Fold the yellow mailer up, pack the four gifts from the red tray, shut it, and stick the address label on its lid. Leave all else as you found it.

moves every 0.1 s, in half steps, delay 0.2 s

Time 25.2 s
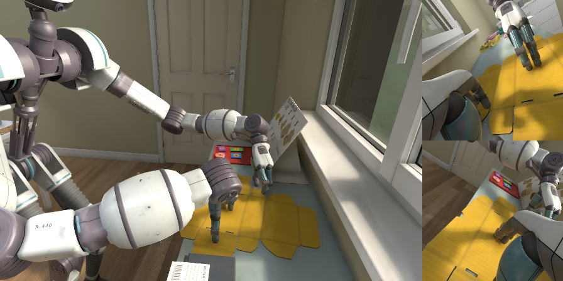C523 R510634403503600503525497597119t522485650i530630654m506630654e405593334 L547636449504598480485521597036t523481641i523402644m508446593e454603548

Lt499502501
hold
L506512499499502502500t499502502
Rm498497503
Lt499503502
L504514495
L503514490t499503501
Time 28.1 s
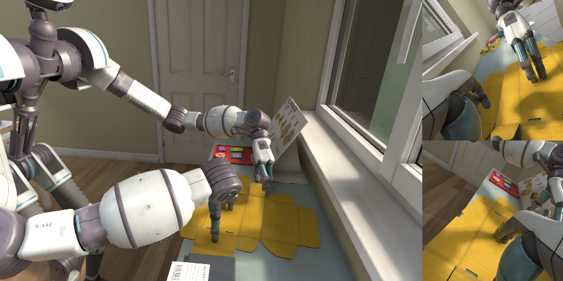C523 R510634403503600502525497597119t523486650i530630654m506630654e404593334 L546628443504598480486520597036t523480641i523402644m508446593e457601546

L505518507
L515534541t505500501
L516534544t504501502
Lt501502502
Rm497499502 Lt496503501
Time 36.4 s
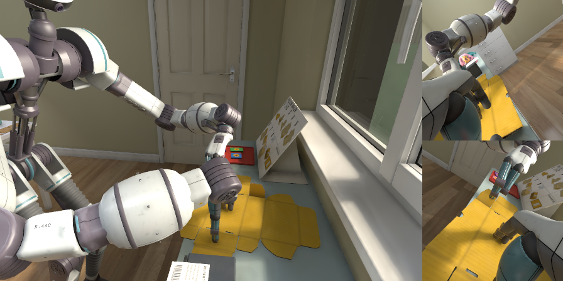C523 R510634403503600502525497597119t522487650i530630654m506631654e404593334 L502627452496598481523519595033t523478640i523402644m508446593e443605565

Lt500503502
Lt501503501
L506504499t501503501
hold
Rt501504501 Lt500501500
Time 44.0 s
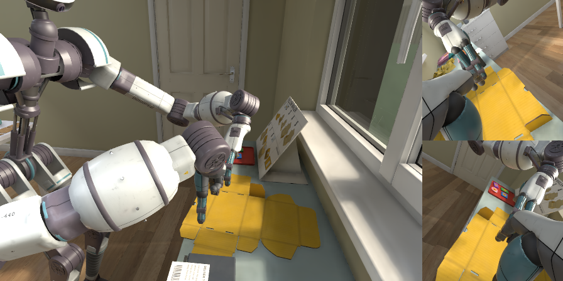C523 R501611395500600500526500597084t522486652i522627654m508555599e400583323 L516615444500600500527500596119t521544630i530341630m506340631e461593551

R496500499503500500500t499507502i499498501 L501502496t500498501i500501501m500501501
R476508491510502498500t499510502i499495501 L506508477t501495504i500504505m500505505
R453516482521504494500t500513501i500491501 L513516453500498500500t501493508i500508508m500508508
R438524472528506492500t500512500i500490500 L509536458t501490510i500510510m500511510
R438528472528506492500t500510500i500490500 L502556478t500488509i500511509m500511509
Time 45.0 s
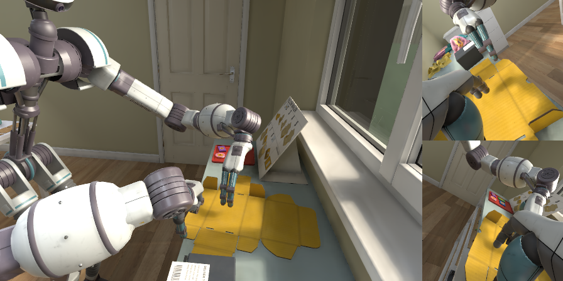C523 R488625391506598520529479593050t522510653i522606655m508555593e377592317 L518631438500600500527500596119t522526645i530360648m506359649e459598544

Rt499496504i499502501m500499500 L497536500t500496502i500506503m500506502
Rt499495504i500499495 L499536502t500494504i500503502m500505502
Rt500500494i501498492 Lt500491505m500503502
Rt501504492i501499494 Lt500493503
Rt501506494i500499500 L500532503t500490504
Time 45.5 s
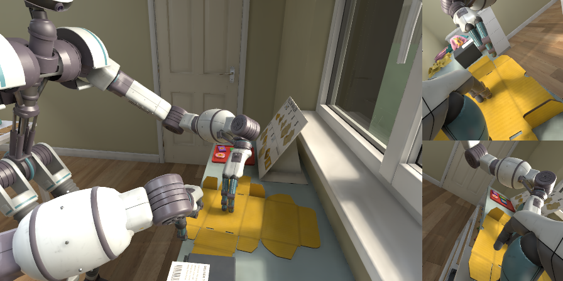C523 R487627391506598520529479593042t521513651i522597647m508554593e376594318 L518636437500600496526503596119t521522649i530372654m505368653e457601544

Rt500510498i501491498m500500497
Rt500500498i500500499m500501500
Rt500498498
R508502496i499506501
R510504498 Lt500493502i500502501m500499500
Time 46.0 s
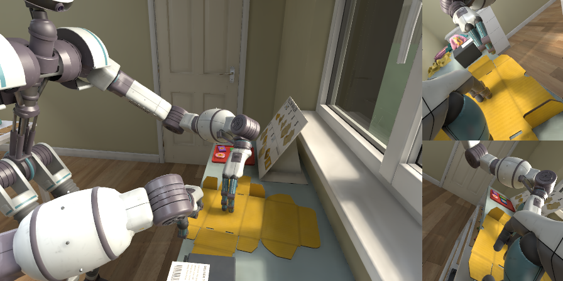C523 R487627391506598520529479593031t522522643i523594643m508554592e376594318 L518636437501600497526503596119t522520650i530372654m506367652e457601544

Lt500483505i500509503m500503501
Lt500474506i500515504m500506501
Lt500470507i500517504m500508502
hold
R504506498 L500534500
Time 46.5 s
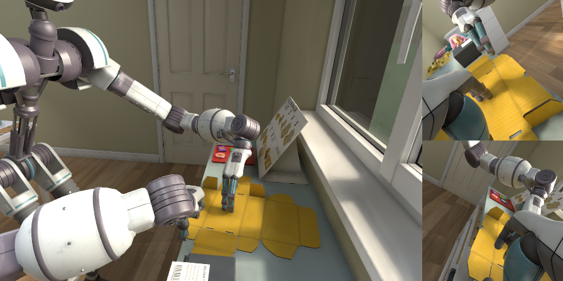C523 R488627391506598520529479593037t522519642i522598644m508555593e377594319 L518636437501600498526502596119t521518651i530374655m505366652e457601544

R506522499 L500538503
R507536498e496506502 L500542503
R506538499 Lt501480504i500511502m500506502
R506532499 Lt501482504i500509502
R506530499 Lt501483504m500505502
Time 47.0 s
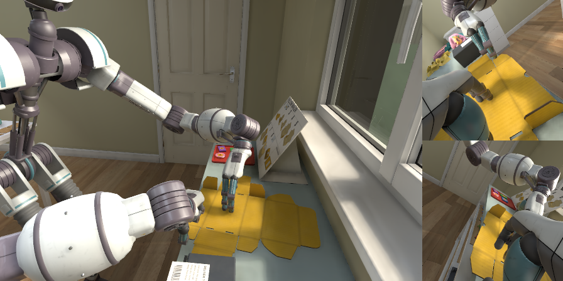C523 R488631391506598520529479593037t522519642i522598644m508555593e377595319 L518636437501600499526501597119t521512652i530376655m505367652e457601544

R504526498
R504516498 Lt501484504i500509502
Li500508502
Rt501498501 Lt501486504i500507502
Lt501487503i500505501
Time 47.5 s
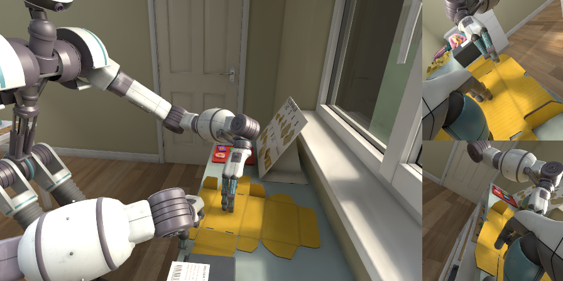C523 R488635391506598519529480594036t522520641i522598644m508555593e376596320 L518636437501600498526501597119t521512652i530376655m505367652e457601544

Rt501497501 Lt501490503i500503501m501504502
R506512502t501497502 Lt501491503
R508508506 Lt501492503m501503502
R508508512t501497502
R509510515 Li500502500
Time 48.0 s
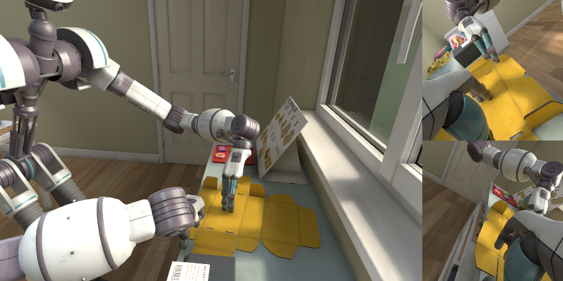C523 R488635391506598519529480594036t523519641i522598644m508555593e376596320 L518636437501600498526502597119t521513652i530376655m505368652e457601544

R510512516
R510512516 Lt501490503i500503501
R509512518 Lt501489503
R509512518 Lt501488503i500503501m500504501
R509512515t500500501
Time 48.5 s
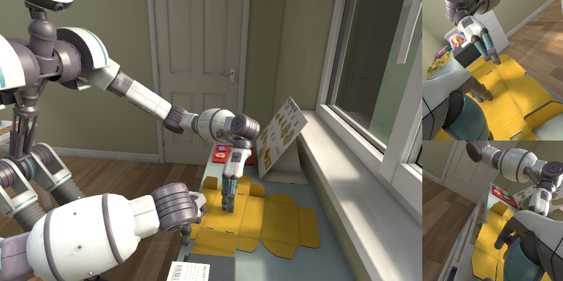C523 R489635394506598519529480594038t523518642i522598644m508555593e378597321 L518636437501600498526502597119t521513652i530377656m505368653e457601544

R506512508 Lt501487503i500505501
Rt500502500 Lt501483504i500507502m501506502
Lt501477505i500511502m501507502
Rt500503499
R505510504 Li500510502
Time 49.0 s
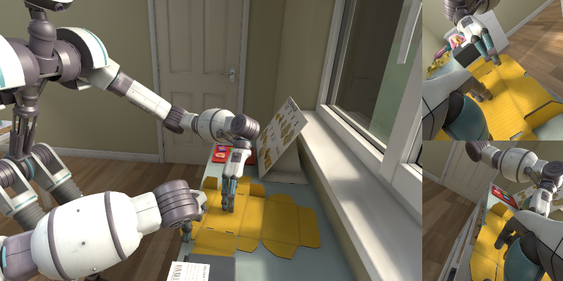C523 R490634396506598518529481594039t523516643i522598644m508555593e379597322 L518636437501600498526501597119t521513652i530376655m505368652e457601544

R506502502t500503499 Lt501480504
R506492502t500504499 Lt501483504i500508502m500506502
R505484504 Lt501485504i500507502
R505480507
R508480512 Lt501486504i500506502m500505502
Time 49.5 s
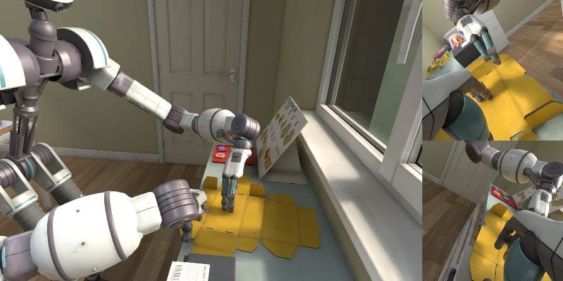C523 R490633396506598519529480594039t523517643i522598644m508555593e379597322 L518636437501600498526501597119t521512652i530376655m506367652e457601544

R510480516t500504498 Lt501488503i500504501
R511480522 Lt501490503i500503501m500504502
R512482526t499505498 Lt500490503
R513486531 Lt500491503i500501500m500502501
R509498520t499505498 Lt501492502
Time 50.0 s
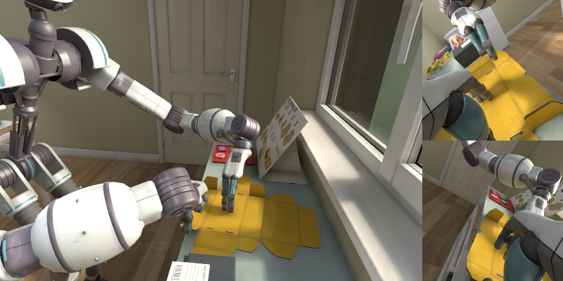C523 R490627398506598519529480594038t523518642i522598644m508555593e381595321 L518636437501600498526502596119t521513652i530377656m505368653e457601544

R500518482 Li500501500
R492530450t500501499
R494526456e471494484 Lt501487503i500505501m500505502
Rt500498501 Lt501489503i500504501
Rt500497502 Lt501492503i500502501m500504503
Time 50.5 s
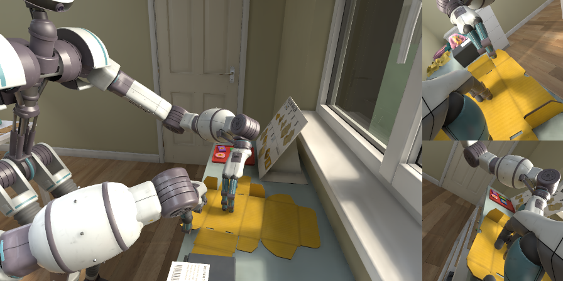C523 R489627395506598519529480594034t522522640i522598644m508555593e380595321 L518636437501600499526501596119t521513652i530375655m506367652e457601544

Lt501493502i500501500m500503502
hold
Lt500491503i500503501m500505502
Lt500490503
R505508497 Lt500490503
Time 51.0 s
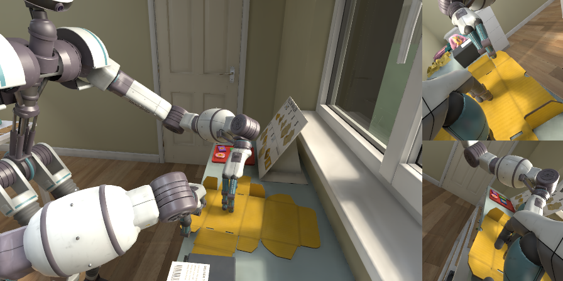C523 R489628395506598520529479593037t522519642i522598644m508555593e379594320 L518636437501600498526502596119t521513652i530377656m505368653e457601544

Lt501489503
Lt501487503i500504501m500505502
R506504499
Lt501486503m500506502
Lt501481504i500508502m500507502
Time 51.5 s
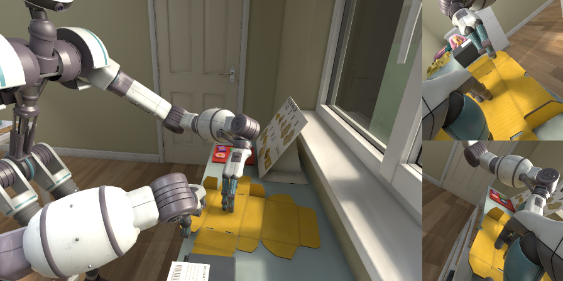C523 R489628394506598520529479593037t522519642i522598644m508555593e379594320 L518636437501600498526502596119t521513652i530376655m505367653e457601544

R504520495 Lt501483504i500506502
R502540488 Lt501488503i500504501m500505502
R506542499 Lt501491503i500501501m500504502
R512524520 Lt501493502i500499500
R515506536
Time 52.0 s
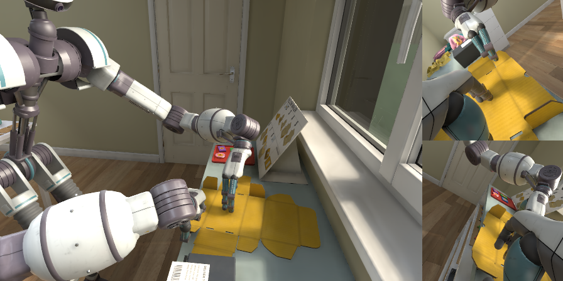C523 R489633393506598520529479593037t522519642i522598644m508555593e378595320 L518636437501600498526502596119t521513652i530377656m505367653e457601544

R515496536 Lt501487503i500504501m500505502
R513486531 Lt501481504i500508502m500507502
R514480530 Lt501480504i500509502m500508502
R515480533t501500500 Lt501484504i500506502m500507502
R515484538 Lt500488503i500503501m500505502
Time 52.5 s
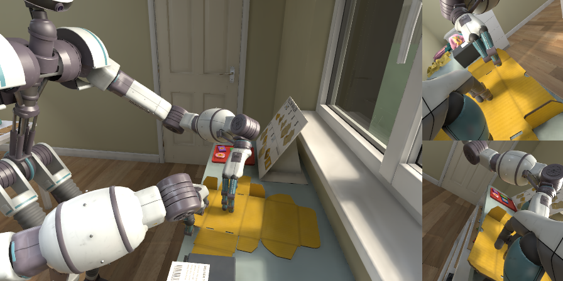C523 R491631401506598519529480593037t522518642i522598644m508555593e381597323 L518636437501600498526502596119t521513652i530376655m506367653e457601544

R517492540 Lt500491502i500501500m500504501
R518500541 Lt500489503i500503501m500505502
R518510541 Lt501483504i500506501m500507502
R515520541t500502499 Lt501482504i500506501
R513530534 Lt501480504i500507501m500507502
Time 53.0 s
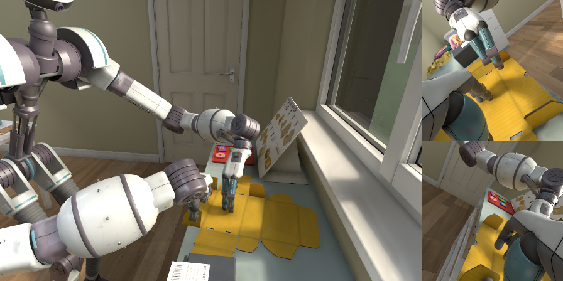C523 R494628411506598520529479593038t523518642i522598644m508555593e387598327 L518636437501600498526502596119t521513652i530377656m505368653e457601544

R513536529 Lt501482504i500505501
R510530516t499501500 Lt501481504
Rt499500500 Lt501480504i500506501m500508502
R500498487e493492486
R495476468t500500499i500499499e486480473 Lt501479504
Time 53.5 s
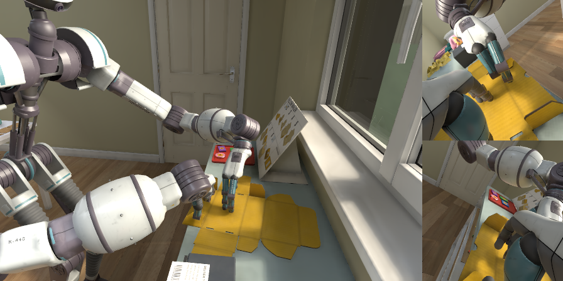C523 R496633418506598519529480594036t523520641i522598644m508555593e391602332 L518636437501600498526502596119t521513652i529379656m505368653e457601544

R493472461496500489500t502503493i502496493
R493488468488502477500t502507492i502493491 Lt501482504i500504501m500506502
R491508480481502469500t501509494i502491493 Lt501487504i500501501m500505502
R492510481481502466500t500510498i501490498 Lt501490503i500499500m500504502
R492510481481502466500i501490500
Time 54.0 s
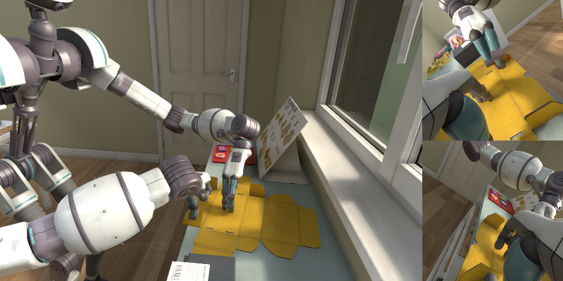C523 R494629411517598514528482594028t524525635i524592636m508555593e386598326 L518636437501600498526502596119t521513652i529379656m505368653e457601544

R492510481481502466500t500505500i501489500 Lt501489503i500502501
R492510481480502465500t501503500i501495500 Lt501491502i500501500
R494512482481502463500t501506500i501495500 Lt501492502
R494514482481502463500t500501500i500499500 Lt501491502
R494514479480502465500t500501498i501494498m500499498 Lt501489503i500502501
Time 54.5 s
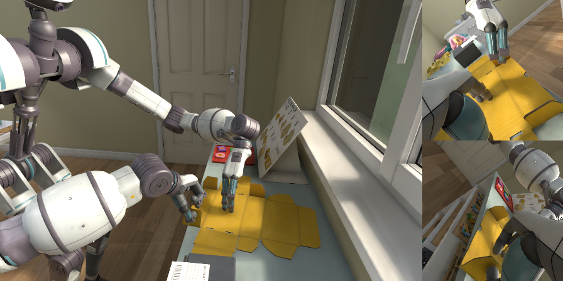C523 R492630406546589496525491596012t524534634i526578635m508555593e373598320 L518636437501600498526502596119t521513652i529376655m505367653e457601544

R494514479480504465500t501506496i502490495m500499496 Lt501492502i500501500m500504501
R494514482481504466500t500498500i500500501m500499500 Lt501494502i500499500m500503501
R496512486486502476500t500501501i499504502m500500502 Lt501495502
Ri499504502 Lt501496502i500498500m500502502
R505506497498500496500t500505499i500496498m500501498 Lt501493502i501500500m500503502
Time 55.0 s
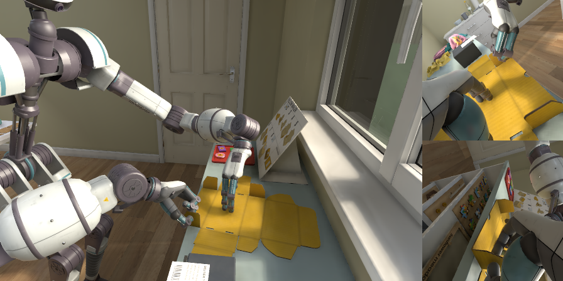C523 R490631401570569482526499596005t525538632i527572634m508554591e359601319 L518636437501600498526502596119t521513652i529376655m505367652e457601544

Rt500501500i499500500m500501500 Lt501487503i500504501m500506502
Rt500504501i500498501m500500501 Lt501482504i500507501m500507502
Rt499504501i500497501 Lt500485504i500504501m500506502
Lt500489504i500502501m500505502
Rt500504500i501495500 Lt500491503i501500500
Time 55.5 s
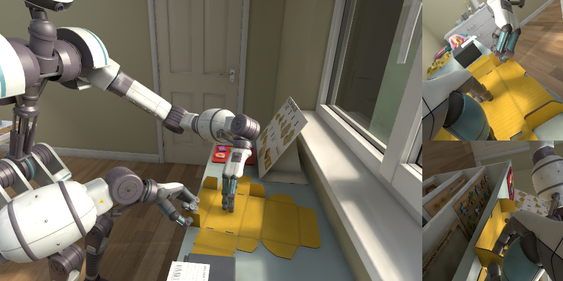C523 R490631400572566481526500597003t524541633i527574635m508554593e356602319 L518636437501600498526502596118t521511652i529379656m505368653e457601544

Rt500501500i500495500 Lt501491503m500504502
Rt500499499i500495500 Lt501492502i500501500
Rt500503498i500499498m500500499
Rt501508496i501496496m500500496 Lt501493502i500499500m500503501
Rt502512495i502493495 Lt501495502
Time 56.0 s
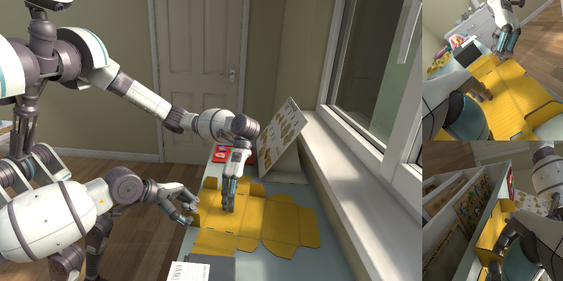C523 R490631400572567481526500597000t524543633i528566635m508554593e356602319 L518636437501600498526502596119t521512652i530377655m506368653e457601544

Rt501508497i501496498m500500496 Li500499500
Rt501508496i501495497m500500496
Rm500500496 Lt500493502i501500500
Rt501509496i501492497m500500496 Lt501491502i500502500m500504502
Rt501505498i501495499m500500496 Lt501488503i500504501m500506502
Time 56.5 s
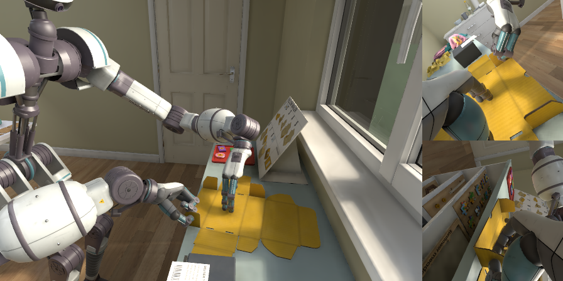C523 R490631400572567481526500597000t524547632i528566633m509555587e356602319 L518636437501600498526501596119t521513652i530376655m506367652e457601544

R510502498502500510500m500500496 Lt501486503
R518498494505500525500m500500496 Li500505501
R525494492508500535500t501507497i500494497m500500496 Lt501489503i500503501m500505502
R528494492509500539500t501509496i500493496m500501497 Lt501492502i500501500m501504502
R530494491511500540500t501510495i501492495 Lt501494502i501500500
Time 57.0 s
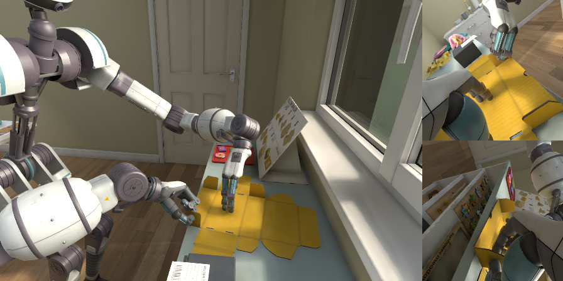C523 R491631400565574482526500597000t524546633i529565634m509555581e360600318 L518636437501600498526501596119t521513652i529376655m505367652e457601544

R532496490511500540500t501512494i502490494 Lt501495502i500499500m501503502
R533498488511502537500t502513494i503489493
R533500488511502537500t502514493i503488493 Lt500493502i500499500m501503502
R535502490509500539500 Lt500487503i500504501m501506502
R535504490511500540500 Lt500486504i501506502
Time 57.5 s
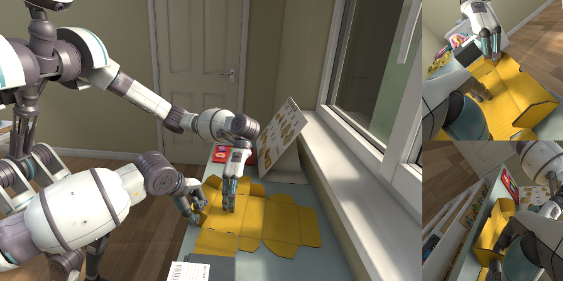C523 R495630399538592490526500596000t524547632i528565634m509556579e376595319 L519636437501600498526501597119t521513652i529376655m505367653e457601544

R535508490511500540500 Lt501485503m501507502
R535510490509500539500 Lt501488503i501503501m501506502
R535514490509500539500
R533516488509502539500 Lt500491503i501502501m502505502
R532520490509502539500 Lt501492503
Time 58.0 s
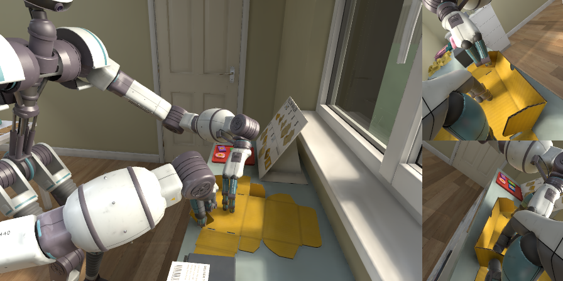C523 R499630398506600499526499597000t525547632i528565634m509556579e392593325 L518636437501600498525502597118t521511652i529376655m504367653e457601544

R530522491508500538500 Lt500493502i501501500m502505502
R528524492508500538500 Li501500500
R525526492508500538500 Lt501494502m501504502
R521524494507500529500
Lt501490503i501501501m501505502
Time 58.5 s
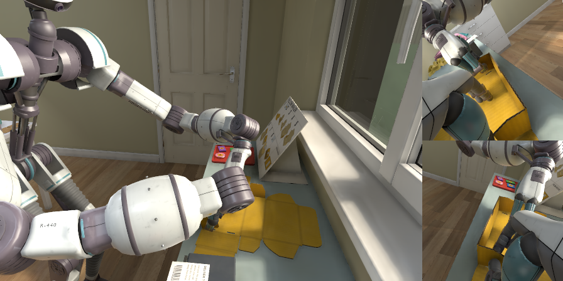C523 R503633397473596508526499596000t525547632i528565634m509556579e407591335 L519636437501600498525502597119t521512652i529377656m504367653e457601544

R508512496499500504500
Rt501513494i503488492
Lt500492502
Lt500494501i501500500m502504501
Rt500507497i501494496 Lt501495501
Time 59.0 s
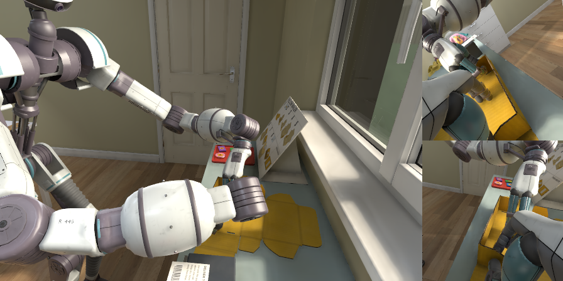C523 R504634397464593510526500596000t525547632i528565634m509556579e413590339 L519636437501600498526502597119t521512652i529376655m504367653e457601544

Rt501500500i500499500
Rt500499500i500501500 Lt501495502i501500500m501503502
Lt501496502i501499500
Rt500499500i500501500 Lt500497501
Rt500499500i500501500 Li501498500
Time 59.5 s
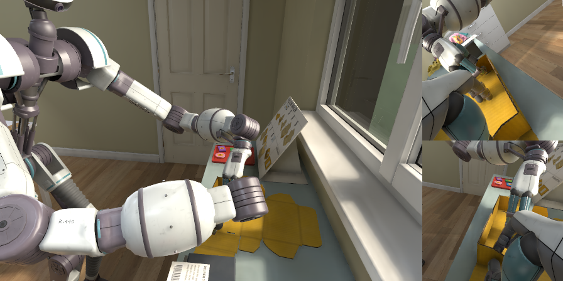C523 R504634397464593510526500596000t525545633i528566634m509556579e413590339 L519636437501600498526501597119t521513652i529375655m505367652e457601544

Rt500494500i499506500m500500501 Lt500494502i501500500m501504502
Rt499490500i498512500m500499506 Li501501500
Rt499488502i498514501m500498509
Rt500493501m500498509 Lt500493502
Rt500498500m500500507 Lt500489503i500502501m501505502
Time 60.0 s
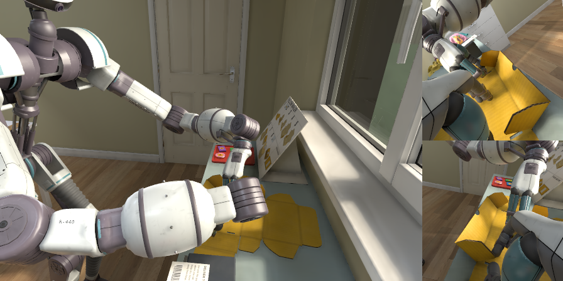C523 R504635397464593510526500596006t525538633i527575634m509555582e413590339 L519636437501600498526501597119t521512652i529377656m504367653e457601544

Rm500501505 Lt500487503
R505490497t500498500i500504500
R505466494t500494500i499507500m500500502 Lt500489503
R505444491t500490502i499509500
R505440491t498489505i498510505e505472481 Lt500491503i501502501
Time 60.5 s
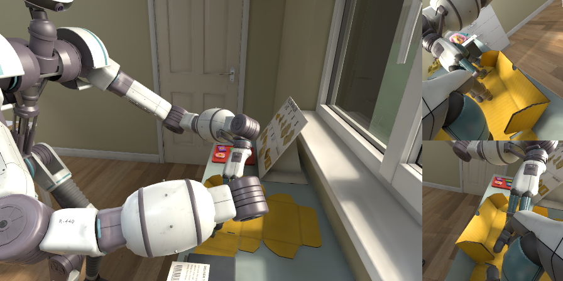C523 R504633396464593510526500596016t524533633i526584635m509555592e413590339 L519636437501600498526501597119t521512652i529376655m504367653e457601544

R510448488501504496500t497492507i498509508
R520468482500508484500i498505506 Lt500492502m501505502
R527484480499512476500t499498503i499502503 Li501501500
R529488477500514472500t500499502
R529490480500516472500 Lt501489503i500502501
